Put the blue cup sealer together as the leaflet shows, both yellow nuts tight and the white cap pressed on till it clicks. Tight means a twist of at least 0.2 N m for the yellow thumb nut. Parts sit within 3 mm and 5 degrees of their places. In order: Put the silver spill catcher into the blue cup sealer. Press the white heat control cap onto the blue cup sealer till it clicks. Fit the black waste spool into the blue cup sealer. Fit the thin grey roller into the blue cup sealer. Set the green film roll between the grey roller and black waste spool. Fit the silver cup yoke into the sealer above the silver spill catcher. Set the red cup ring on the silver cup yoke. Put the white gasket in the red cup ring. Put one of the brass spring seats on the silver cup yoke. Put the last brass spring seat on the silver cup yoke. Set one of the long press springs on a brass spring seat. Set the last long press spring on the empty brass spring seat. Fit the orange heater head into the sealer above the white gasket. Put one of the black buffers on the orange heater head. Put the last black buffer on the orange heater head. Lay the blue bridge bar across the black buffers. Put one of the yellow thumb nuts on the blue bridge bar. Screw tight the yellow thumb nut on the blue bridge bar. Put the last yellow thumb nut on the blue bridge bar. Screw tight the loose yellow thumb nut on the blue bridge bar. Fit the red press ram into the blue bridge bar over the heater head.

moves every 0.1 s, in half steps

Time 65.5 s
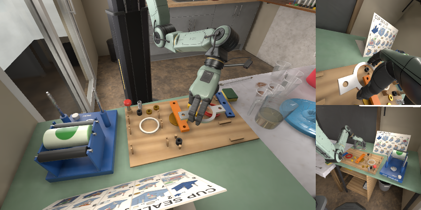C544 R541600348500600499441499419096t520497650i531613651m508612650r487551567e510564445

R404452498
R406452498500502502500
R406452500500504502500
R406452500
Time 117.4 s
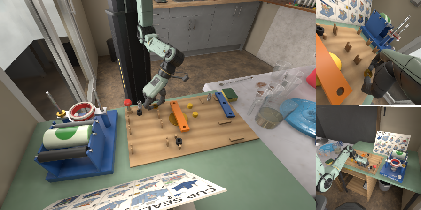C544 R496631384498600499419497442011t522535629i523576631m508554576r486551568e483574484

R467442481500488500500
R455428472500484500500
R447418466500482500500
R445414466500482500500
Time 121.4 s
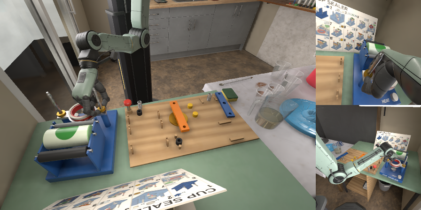C544 R445604351523597489465498406012t522534629i523576631m508554576r486551568e475572461

R500504500
hold
hold
R500502500t500503499i501495498
R500504500t500501500i500499500
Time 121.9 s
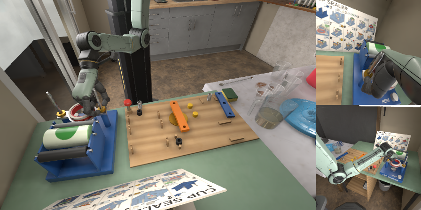C544 R445604351523597489465497406012t522534629i523576631m508554576r486551568e475572461

Rt500499500i500501500
hold
Rt500498500i500501500
Rt500498500
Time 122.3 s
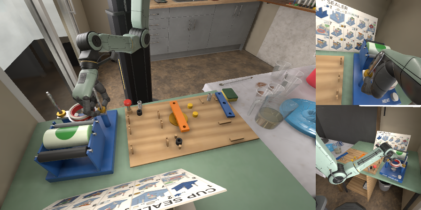C544 R445604351523597489465497406013t523533628i523578631m508554576r486551568e475572461

Rt499493502i499505500m500500501r500500501
Rt500492502i499508499m500499506r500498505
Rt499492501i499508499m500499507r500499506
Rt500498500i500503500m500500507r500499506
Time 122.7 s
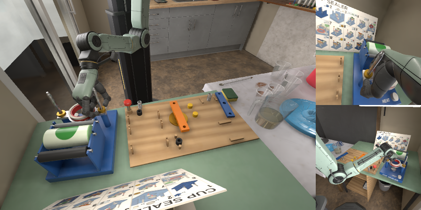C544 R445604351523597489465497406024t522526630i522585630m508553581r486550572e475572461

R500496500t500502499m500502506r500499506
R500476500t500504499i500498500m500500505r500498505
R500454500500500502500m500499507r500499504
R500444498506500512500m500498504
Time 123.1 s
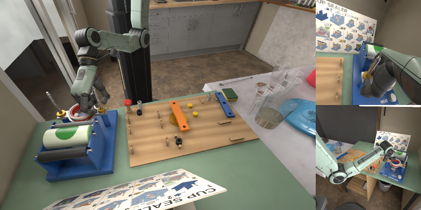C544 R444600351522597489465497406022t522528629i522585630m508554587r486548578e475572460

R502444498511500524500
R504442498511502530500m500500499
R504438498511502528500
R502426500507500516500
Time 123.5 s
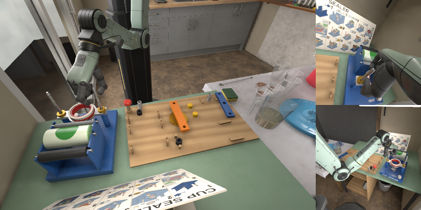C544 R444586351502600496465497406020t522529629i523584630m508553590r486548580e475570454

R498414500
R498424500
R500444500502500500500
R500472498
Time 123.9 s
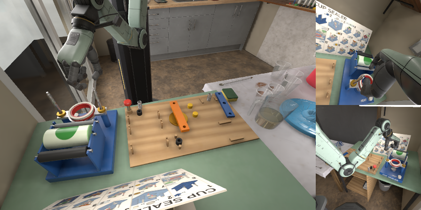C544 R444571351500600497465497406020t522529629i523584630m508553589r486548580e473567446

R500492498
hold
hold
hold
Rt501497505i500504507m500500505
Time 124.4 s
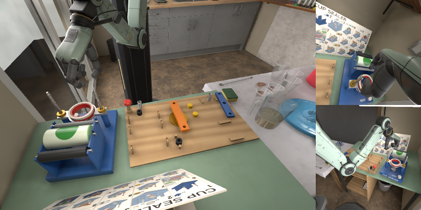C544 R444569351500600498465498406020t522529629i522584630m508553589r486548580e472567445

Rt500487515i501517517m499502524
Rt501472520i505531519m498527549
Rt499467514i507533510m500564552
Rt498472503i506518502m501561532
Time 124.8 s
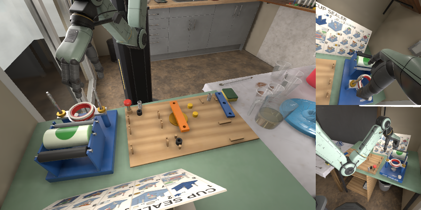C544 R444569351500600498465498406092t522497650i528621650m506596648r486548580e472567445

Rt497486498i504508498m502540510
Rt498494498m501519500
hold
hold
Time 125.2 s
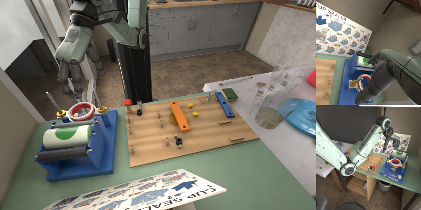C544 R444569351500600498465498406115t520487647i530620651m508625650r486548580e472567445

R524508509t500508501i501500499m500496499
R549516520t500512501i501497499m500491500
R571524529t500513501i500495499m500489500
R587530533t500511500i500494498m500489500
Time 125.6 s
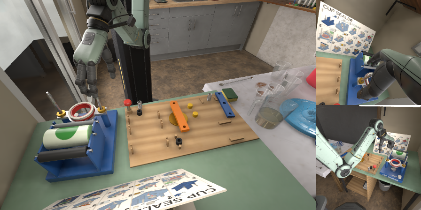C544 R456573356499600497465497406095t520501648i531614650m508615650r486548580e477570451

R593534535t500511500i500493499m500489500
R591534535t500511500i500491500m500489500
R593534535t500511500i500490500m500489500
R593534535502498498500t500511500i500489500m500489500
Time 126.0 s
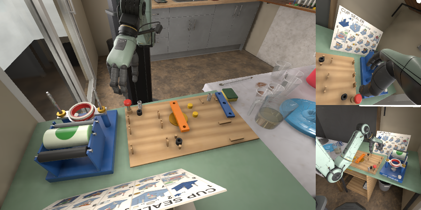C544 R477581364499600497465497406069t520514648i530603650m508601650r486548580e484573464

R593532535t500511500i500490500m500489500
R593532535t500509500i500490500m500490500
R593534535t500508500i500489500m500490500
R593534535502500498500t500508500i500489500m500489500
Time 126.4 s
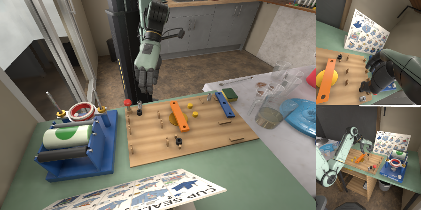C544 R497588372499600498465498406044t520525649i531589650m508587650r486548580e486574475

R593534535t500507500i500490500m500495500
R593534535t500502500i500495500m500495500
R593534535t500502500i500497500
R593534535m500498500
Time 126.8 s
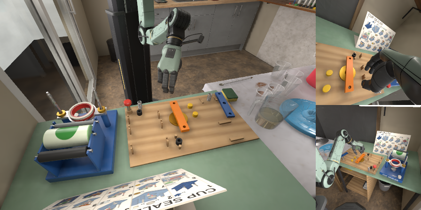C544 R518596380499600498465498406032t520530649i531582650m508581650r486548580e486574479

R593534535t500506499i500496499m500497499r500500498
R593532535t500501500i500499500m501500500r500500501
R595532536t500502500i500498500m500498500r501500500
R593534535504500498500t499498501i500501501m500501501r500500501
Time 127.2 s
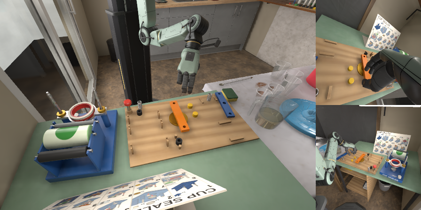C544 R539603388499600498465498406027t520533648i531579650m508579650r487548580e488574477

R593534533i500501500m500501500
R593532533t500499500
R593532535
R587530533502498498500
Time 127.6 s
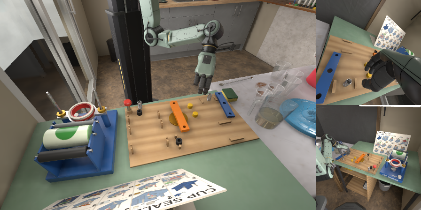C544 R557610395499600499465499406030t519532649i531581650m508581650r486548580e496573473

R569524527
R547516518
R524508509
hold
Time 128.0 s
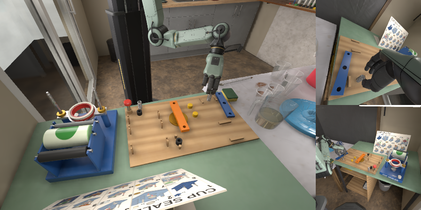C544 R569614399499600500465500406030t520532649i531581650m508581650r486548580e502572471

hold
hold
hold
R500518496
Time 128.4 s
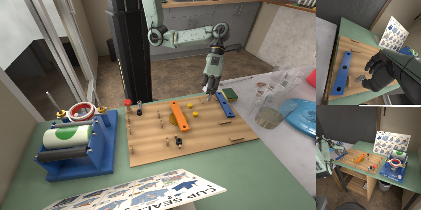C544 R569614399500600500465500406030t520532649i531581650m508581650r486548580e501572471

R500534494
R498538496
R498536498t500502500i500499500m500499500
R500530500t500505500i500495500m500495500
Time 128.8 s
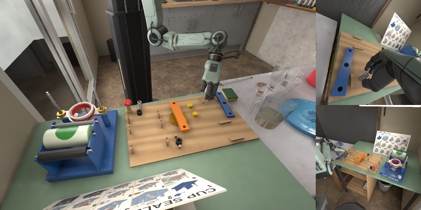C544 R568623398500600500465500406028t520533649i531580650m508580650r486548580e501572471

R500522500
R500512500t500504500i500495500m500495500
Rt500504500i500495500m500495500
Rt500504500i500495500m500495500
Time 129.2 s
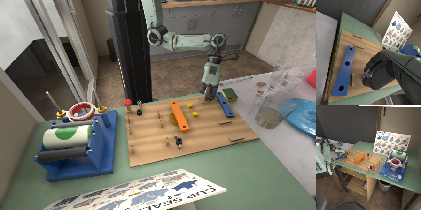C544 R568625398500600500465500406017t520537649i531574650m508573650r486548580e501573471

Rt500499500i500499500m500495500
Ri500501500m500495500
Rt500502500i500498500m500500499
Rt500509498i499495499m500500499r500500499
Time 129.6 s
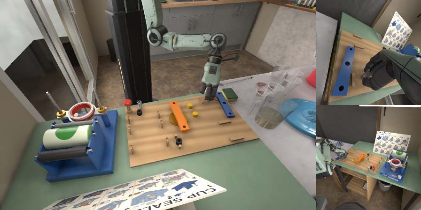C544 R568625398500600500465500406016t520537649i531573651m508570649r486548580e500573471

Rt501511497i499494498m500499499r500500496
Rt501508498
Rt501508498m500497499r500500496
Rt501509498i499494499m500496499r500500497
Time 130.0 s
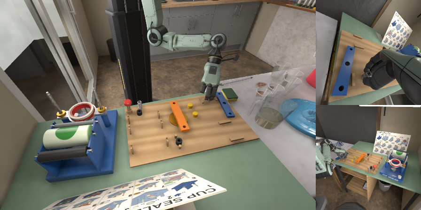C544 R568625398500600500465500406013t519539648i531573650m508570649r486549575e500573471

Rr500500497
R498496500i499494498r500501497
R490482498r500501497
R478466495
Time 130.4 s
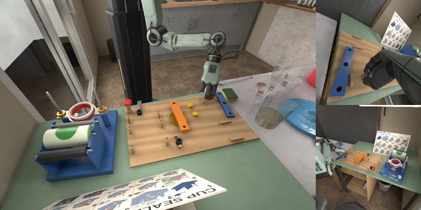C544 R567622398500600500466500406013t519539649i531573650m508570650r486550571e500573472

R450460490t502510497m499497498r500501497
R425460483i499494498r500501497
R411460481t502512497i499493498m500496498
R407460481t502513496i499492498m500495498r500501498
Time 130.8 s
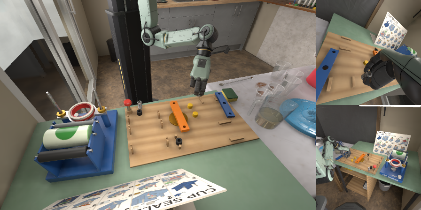C544 R553614395501600500466500406012t520540648i531573650m508570649r486550568e491574475

R405460478
R407460479
R407460481i498492497
R405460478
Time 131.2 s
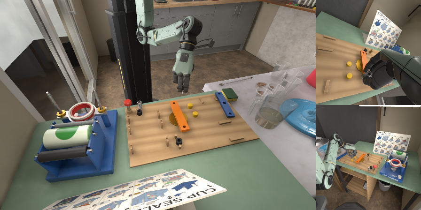C544 R529604390501600500466501406012t520540648i531572650m508570649r486551567e484574482

R405460478
R407460479
R407460479
R407460479
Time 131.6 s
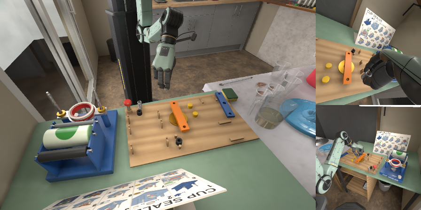C544 R508595385501600500466501406012t520540648i531572650m508570649r486551567e482574486

R407460479
R407458479
R407458479
R407460479
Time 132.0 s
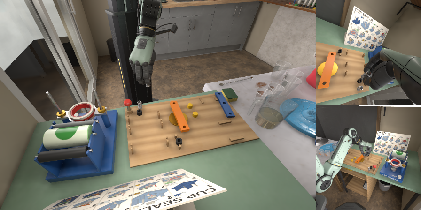C544 R487586380501600500466500406012t520540648i531572650m508570649r486551567e484574483

R405460478
R407458479
R407458479
R407460479
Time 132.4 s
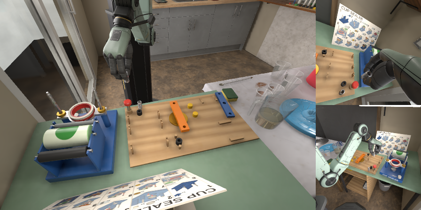C544 R469577376501600500466500406012t520540648i531572650m508570649r486551567e484574473

R405462476
R405464472
R407468467
R407474461
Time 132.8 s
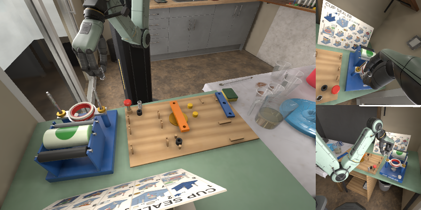C544 R448570370501600500466500406012t520540648i531572650m508570649r486551567e476571458

R408480455
R410484453
R412488449
R412492443
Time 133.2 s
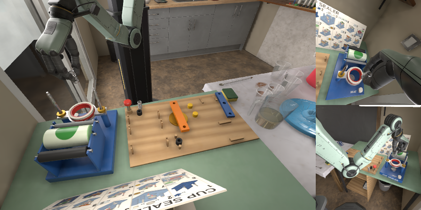C544 R427566359501600501466501406012t520540648i531572650m508570649r486551567e464566445

R416496441
R420496445
R438496456
R457498468
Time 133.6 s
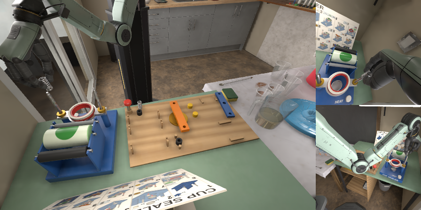C544 R409565347501600501466501406012t520540648i531572650m508570649r486551567e454558435

R479500483
hold
hold
hold
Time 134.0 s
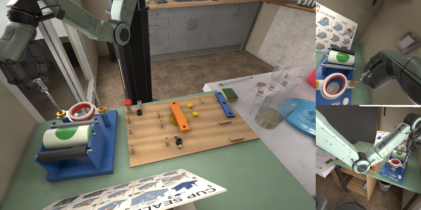C544 R407565345500600500466500406012t520540648i531572650m508570649r486551567e452557434

hold
hold
R502506500
R502514502
R502518502
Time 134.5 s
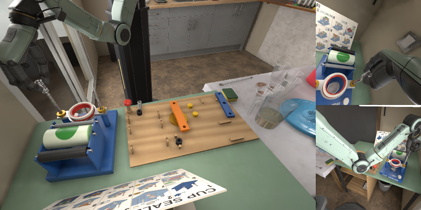C544 R407567345500600500465500406012t520540648i531572650m508570649r486551567e453558434

R502518500
R500520500
R500524500
R500534500
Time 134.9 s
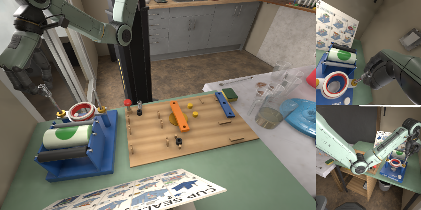C544 R407571346500600500466500406012t520540648i531572650m508570649r486551567e454559436

R500544500
R500558500
R500568498
R500560498
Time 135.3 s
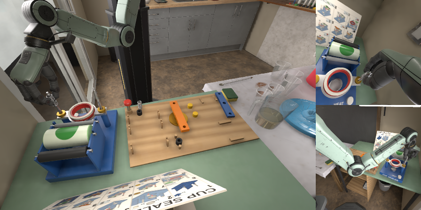C544 R407582346500600500465500406012t520539648i531572650m508569649r486551567e457562440

R500542500
R500528500t501514496m500497499
R500522500
hold
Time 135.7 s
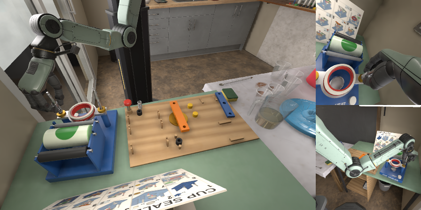C544 R407591346500600500466500406012t519539648i531572650m508569649r486551567e459563442

R500504500
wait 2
Rt501510497i499494498m500498499
R500502498t500503499i499498499m500499499
Rt500499500i500501500m500501500
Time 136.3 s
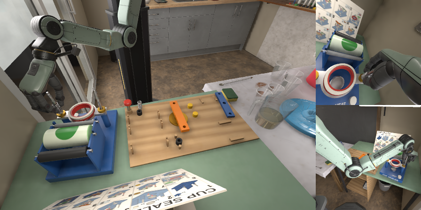C544 R407592346500600500465500406013t519539648i531572650m508569649r486551567e459563443

hold
Ri500501500m500501500
Rt500500499i500501500m500501500
Rt500498500i500503500m500504500
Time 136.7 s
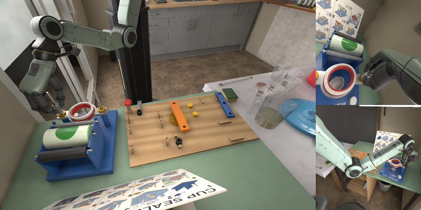C544 R407592345500600500465500406016t519537649i531573650m508570649r486551567e459563443

Rt500496500i500505500m500504500
Ri500503500
Rt500499500m500504500r500499504
R500496502m500503501r500498506
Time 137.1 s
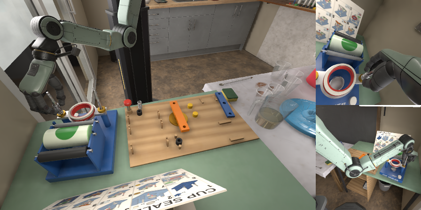C544 R407592345500600500465500406024t519533648i531577650m508575649r486551568e459563442

R500476502i500501500m500503501r500499506
R500452500r500499507
R500426500r500499506
R504410502t500498500i499502500m500502500r500499505
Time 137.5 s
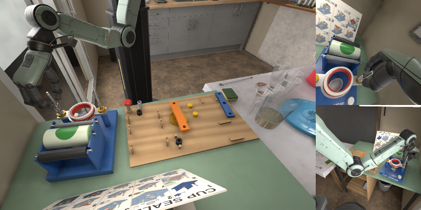C544 R407582346500600500465500406025t519534648i531578650m508578650r487549577e457562440

R510410512500488498500i499502500m500503500
R519422523502476498500i500502500
R525448531502474500500r500500501
R531476531500474500500
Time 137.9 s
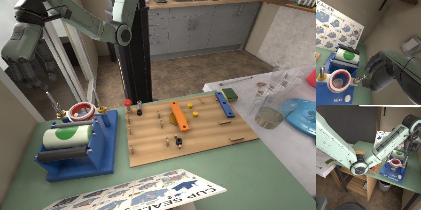C544 R411566350499600500478499402029t519532648i531580650m508581650r486548579e454559437

R539506533500472498500
R545524536502468498500
R549536540502466498500
R552542542502464498500
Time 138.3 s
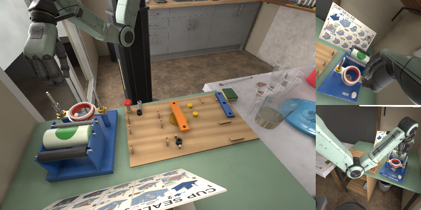C544 R419568357500600500498500400029t519532648i531581650m508581650r486548580e457563443

R556544542500464498500
R556542544500464498500
R556542544502464500500
R554542542500464500500
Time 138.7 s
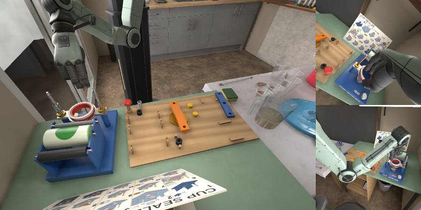C544 R433579367499600500529500404029t519532648i531581650m508581650r486548580e463568452

R554544544500464498500
R554544544502464498500
R554542542502464498500
R553540540500464498500
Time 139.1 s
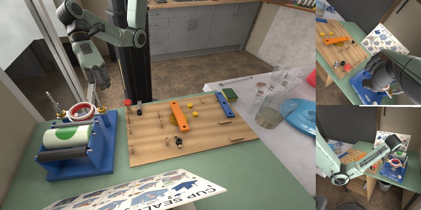C544 R445588377500600500554500416029t519532648i531581650m508581650r486548580e470571461

R549536532500466498500
R543534526502466500500
R541534522502466500500
R543534518500466498500
